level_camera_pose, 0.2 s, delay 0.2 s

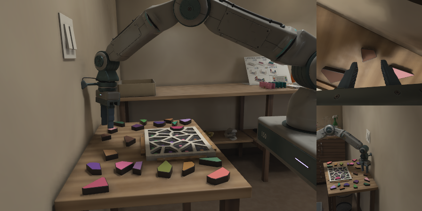R -195 230 840, -6 100 -4, -57 0 82, 47. Base. Camera 288, -1 20 98, 100 3 0
R451558460494600496443500582047 B500500500

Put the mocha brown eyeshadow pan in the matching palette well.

R451564460
